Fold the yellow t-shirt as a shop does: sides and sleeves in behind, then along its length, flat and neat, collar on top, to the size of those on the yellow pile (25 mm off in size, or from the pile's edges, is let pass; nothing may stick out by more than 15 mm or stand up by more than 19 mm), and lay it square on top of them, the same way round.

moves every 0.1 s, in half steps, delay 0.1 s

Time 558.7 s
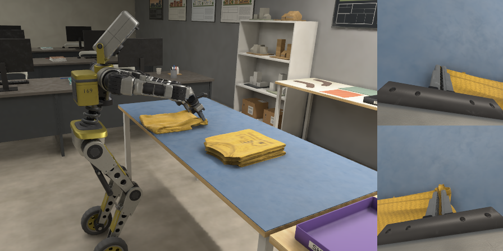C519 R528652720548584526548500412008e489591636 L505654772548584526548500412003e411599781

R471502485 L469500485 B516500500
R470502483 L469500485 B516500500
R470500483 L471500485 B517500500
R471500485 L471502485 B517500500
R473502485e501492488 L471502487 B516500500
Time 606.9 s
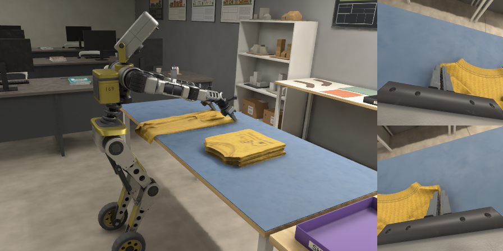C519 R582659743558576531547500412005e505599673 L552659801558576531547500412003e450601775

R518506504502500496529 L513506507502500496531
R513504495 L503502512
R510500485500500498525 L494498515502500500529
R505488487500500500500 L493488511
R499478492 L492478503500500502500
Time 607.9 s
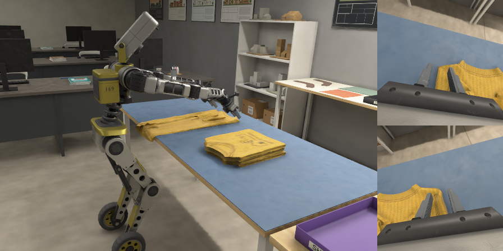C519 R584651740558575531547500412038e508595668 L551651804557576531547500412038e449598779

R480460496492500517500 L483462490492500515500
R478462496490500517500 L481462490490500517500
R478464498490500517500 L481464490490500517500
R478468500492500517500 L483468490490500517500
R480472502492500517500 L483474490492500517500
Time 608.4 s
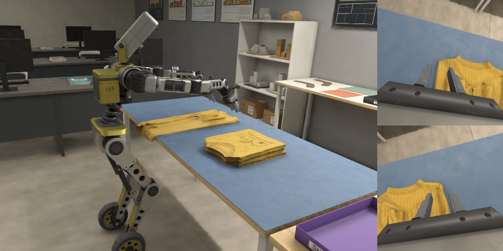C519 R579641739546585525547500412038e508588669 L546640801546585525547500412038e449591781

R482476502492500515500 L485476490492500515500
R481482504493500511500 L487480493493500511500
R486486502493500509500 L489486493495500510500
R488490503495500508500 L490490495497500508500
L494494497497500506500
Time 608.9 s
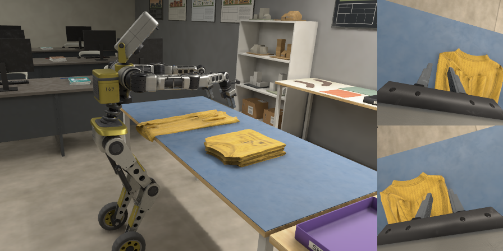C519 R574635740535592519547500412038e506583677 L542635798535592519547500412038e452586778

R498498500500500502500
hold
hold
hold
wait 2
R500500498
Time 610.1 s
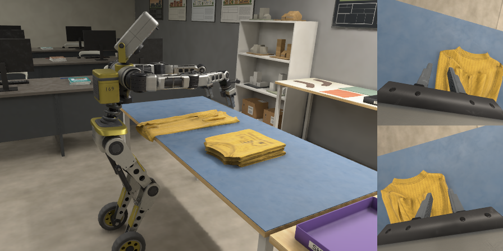C519 R573634740533593518547500412038e505582677 L542634798533593518547500412038e453585777

R509510511505500492500 L514510498505500492500
R511512511505500490491 L519510496505500490491
R513516511505500488500 L519516494505500488500
R515520512507500487494 L519520494507500487494
R513526513507500487500 L519524494507500487500
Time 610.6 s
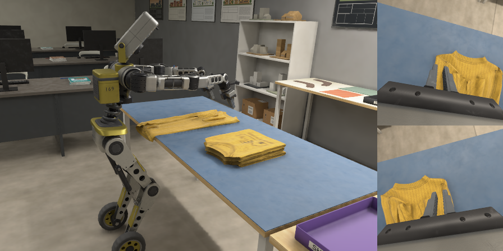C519 R576637743541588522547500412007e505584677 L546637797541589522547500412006e452587777

R513528513508500485494 L519526494508500485494
R513530511508500485500 L517530496508500485500
R511532509510500485500 L514534498508500485500
R507536509507500487500 L513536493507500487500
R505538507505500490500 L509538493505500490500
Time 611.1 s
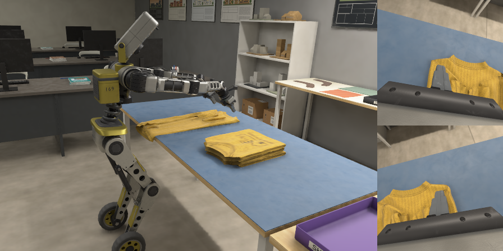C519 R579645746553580528547500412000e506590674 L551646796552580528548500412000e450594778

R503540506 L507540495503500494500
R502542504 L504542496
R500540502 L502540498
R500534500 L502534500
R500528500 L500530500
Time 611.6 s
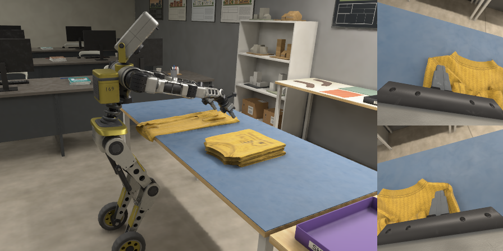C519 R580656747555578530547500412000e503596678 L552656795555578530548500412000e451599775

R500522502 L500524498
R498514502 L500512496
R495504506 L503504494
R497500508 L505502492
R495502510 L505500490
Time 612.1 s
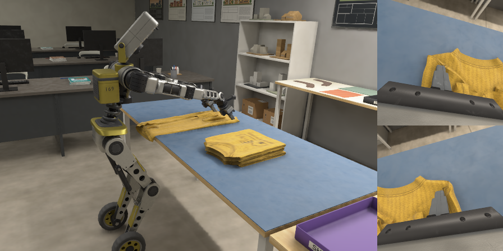C519 R579660747555578530547500412000e500599681 L552660794555578530548500412000e452601771

R495502510 L505500490
R495500508 L505502492
L503502494
R500502502
hold
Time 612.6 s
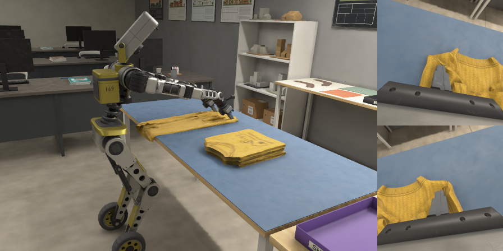C519 R578660749555578530547500412000e498599684 L553660792555578530548500412000e453601769

hold
hold
R502500496 L500502504
R505500492 L497500508
R507502489 L495500512
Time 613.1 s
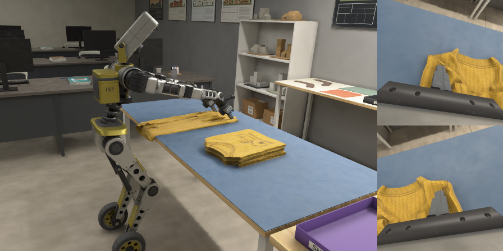C519 R578660749555578530547500412000e497599685 L553660792555578530547500412000e453601769

R507502489 L493502513
R505500488 L493502511
R507500489 L495502512
R505502492 L497502508
R500500498 L498500504
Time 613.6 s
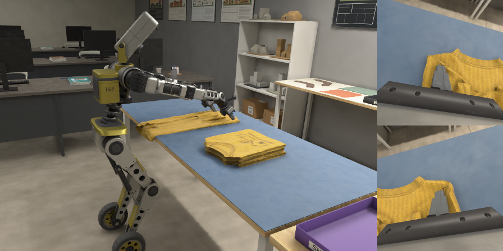C519 R580660746555578530547500412000e500599681 L552660795555578530547500412000e451601772

R500492498 L498492502
R500484498 L498484500
R498476498 L498476498
R496472496 L498470496
R497470494 L496468496
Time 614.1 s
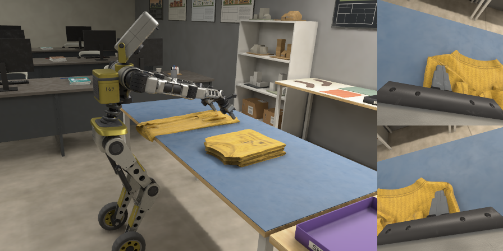C519 R580656746555578530547500412000e503597677 L551656795555578530548500412000e450600775

R495468493500500502510 L497468492500500502510
R495466489498500504508 L496468483498500502500
R498464484497500506504 L497468472498500502517
R500466478497500508500 L500474466498500504500
R501466476497500508514 L502480462498500504504
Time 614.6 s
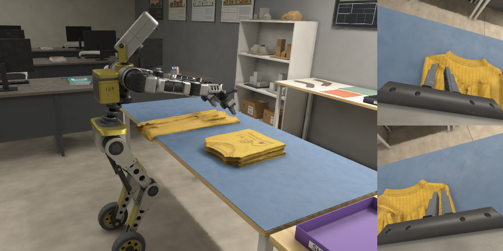C519 R579647742553580528547500412014e508592670 L550648790554579529548500412020e449596779

R501470474495500508500 L504488460498500504500
R501470474495500506505 L504496462498500504504
R501474474497500506500 L506502464497500506500
R501478474497500508504 L506502466
R498480478497500508500 L508500467500500504500
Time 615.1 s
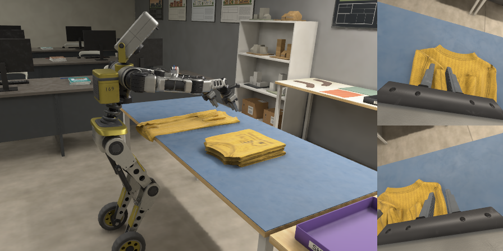C519 R579639735548584526547500412031e511587663 L552646780551582527548500412028e452595775

R498482480497500506503 L507500471
R500486482498500504500 L507500475498500502500
R499490486 L506500481498500502503
R499496492498500502500 L503500490
L500500496
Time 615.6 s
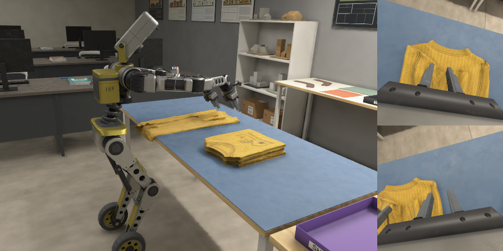C519 R579635730545586524547500412034e512584659 L553646773549583527548500412031e455594769

R500500502
hold
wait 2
L502506498
L504512496
L507518495
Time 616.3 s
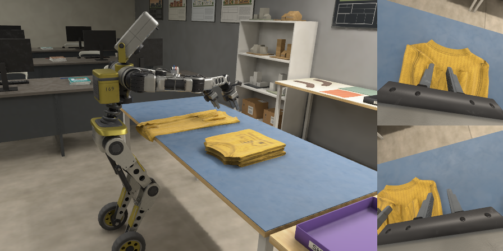C519 R579635730544587523547500412034e512584659 L553646773549583527548500412031e455594768

L509522493
L507524495
L507526495
L504528496
L504528496
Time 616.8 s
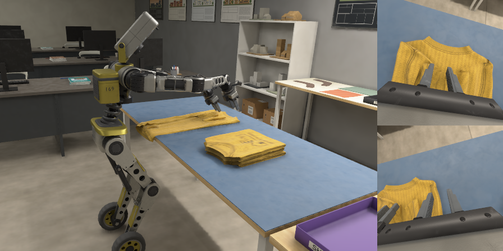C519 R579635730544587523547500412034e512584659 L555652772549583527548500412031e457596762

L502526498
L500524498
L500520498
L500516502500500500494
L500508502
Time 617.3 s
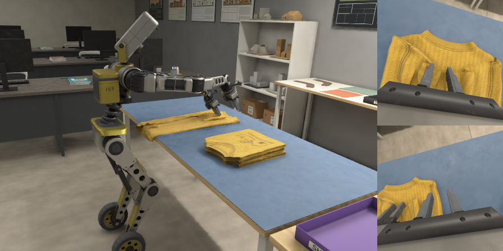C519 R579635730544587523547500412034e512584659 L556659771549583527548500412031e458598756

L498504504500500500489
L497504506
L495504506500500500493
L495504506
L495504508500500502493
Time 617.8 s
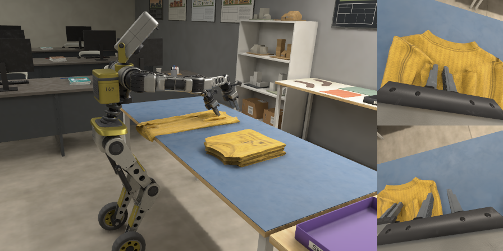C519 R579635730544587523547500412034e512584659 L555660772550583527547500412013e458599758

L495504508500500502494
L495504508498500500495
hold
hold
hold
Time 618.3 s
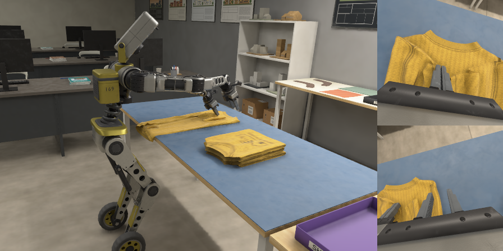C519 R579635730544587523547500412034e512584659 L555660773550583526547500412001e457599761

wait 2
L500494502
L500486502
L500478502
L498472500
L500468498
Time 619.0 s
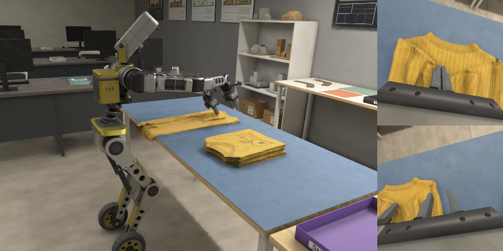C519 R579635730544587523547500412034e512584659 L555657774549583526547500412001e456598762

L502468496
L502474496
L502482496
L502490498
hold
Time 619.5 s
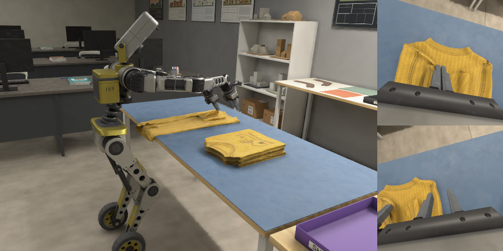C519 R579635730544587523547500412034e512584659 L555650773549583526547499412001e456595765

hold
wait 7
L500496496
L503492492
L505490488
L505492487
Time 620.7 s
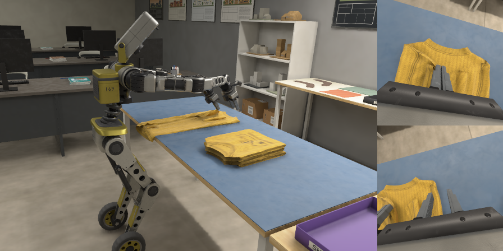C519 R579635730544587523547500412034e512584659 L555649772549583526547500412001e457595764

L506498485
L505502487
L505506488
L505506490
L503504494
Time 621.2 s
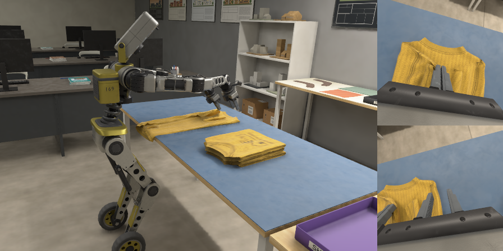C519 R579635730544587523547500412034e512584659 L557648768549583526547500412001e458594760

hold
hold
hold
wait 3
Le501510492
L500504500
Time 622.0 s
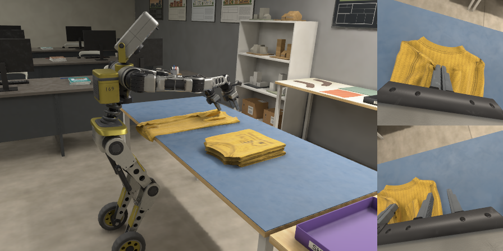C519 R579635730544587523547500412034e512584659 L557649768550583526547500412001e458594759

L500512498
L502518498
L503524494
L505526494
L502526496e511502453
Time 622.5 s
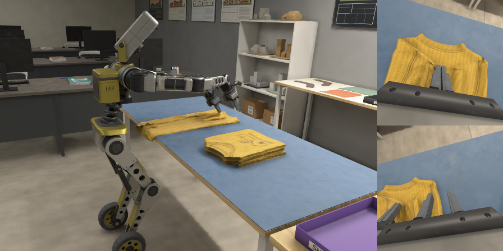C519 R579635730544587523547500412034e512584659 L557653767549583526547500412001e459596754

L504514500502498498500e506496460
L504506504502498496500e505494470
L502504504e506488479
L494514495500500502519e503488490
L493516493e503496494
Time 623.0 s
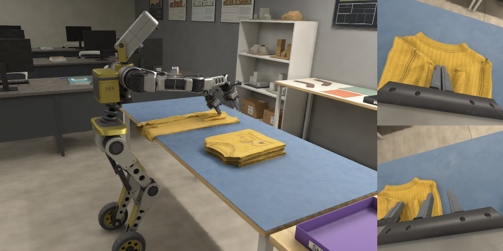C519 R579635730544587523547500412034e512584659 L558657767550582527548499412001e460594745

hold
hold
L500498500500500500500
hold
L500500500
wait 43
L502496500e497514512
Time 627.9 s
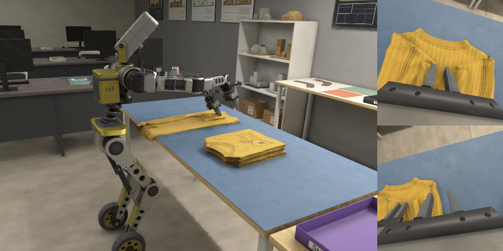C519 R579635730544587523547500412034e512584659 L557658766549583527548500412020e461594744

L502486500e488538533
L500478502e488536539
L496468502
L494462501
L493462509500500502500e490500533
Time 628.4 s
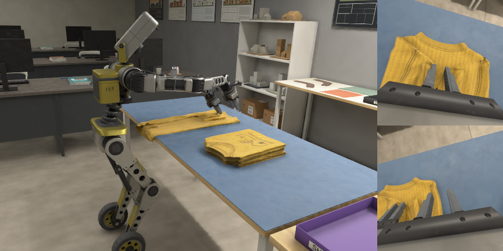C519 R579635730544587523547500412034e512584659 L557653766549583527548500412020e458601752

L492464517e496488536
R497502508 L487464529498500502500e491490547
R494502517 L479468542498500504500e484490557
R491504525502500498500 L476470554e481486562
R489506529502500496500 L474472560498500502500e479488562
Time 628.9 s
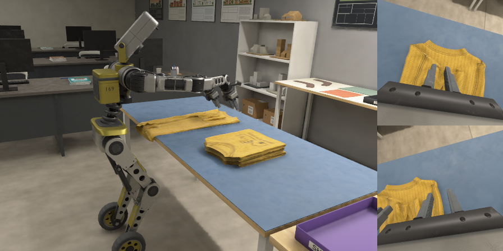C519 R578635732544587523547500412034e512584661 L554644773548584526548500412020e456600764

R486510535 L474478558498500504500
R484512539500500498500 L476482556
R484516539502500496500 L478488552498502504500
R484518539502500496500 L479490548
R484518539502500496500 L481492542500500502500
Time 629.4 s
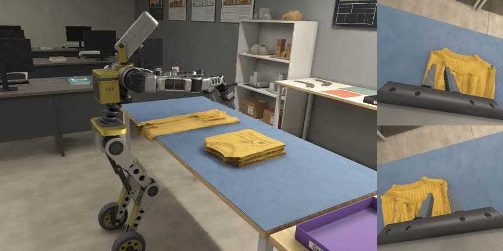C519 R574638741547585525547500412034e509586668 L547638788546585525547500412020e450598777

R482520538 L484496540500498502500
R484522535502500496500 L486498535
R484522533 L489498527498500502500
R487522529500500496500 L492500515
R489522525
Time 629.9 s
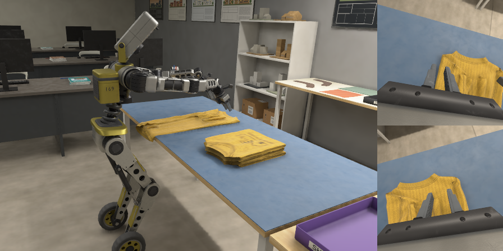C519 R570644751549583526547500412034e505589676 L543637798544586524548500412020e447597782

R490520519502500498500
R492516515
R495510508
hold
hold
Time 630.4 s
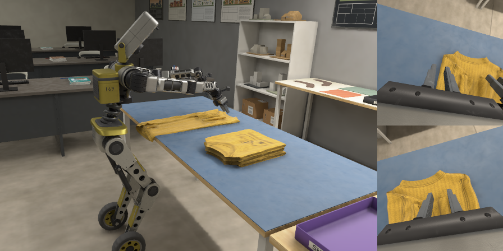C519 R568649756550582527547500412034e502592681 L542636799544587524548500412020e446597783

hold
R501490494 L493498491500500502500
R500482484 L484498480
R499474476498500502500 L478498476
R497472474498500504500 L477498473500500502500
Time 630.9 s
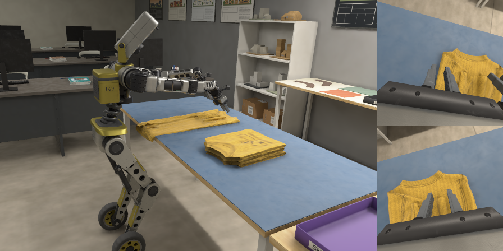C519 R568646754550582527547500412034e504591678 L540636796543587524548500412020e445598784

R495468473498500504500 L473498467498500504500
R495470467498500504503 L470498463498500504503
R492472465498500504500 L468498460
R488478461497500506500 L466498458498500504500
R486484458497500506500 L465500454
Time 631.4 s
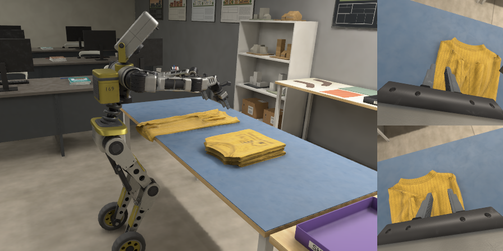C519 R566638745548584525547500412037e509586667 L532635786542588523548500412023e441602788

R485486454497500506500 L463500452498500504500
R479486452 L461500450498500504500
R477488449497500506500 L459500447497500506503
R475490449497500506500 L458500445
R473488447497500506500 L458502443498500504503
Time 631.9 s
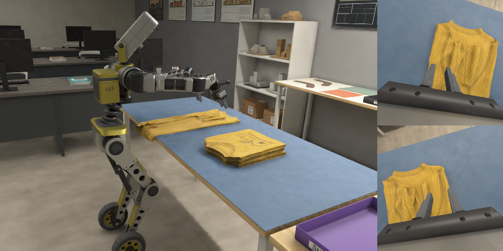C519 R560634732544587523547500412037e513583653 L522635772539590521548500412026e437605789

R470488444497500506500 L456504441497500506500
R468490444497500506500 L456504437495500508500
R466494444497500506500e498486443 L455510435e503506494
R464494444497500506503 L455514435497500506503e504496498
R462494446495500506500 L455516435497500508500e508492497
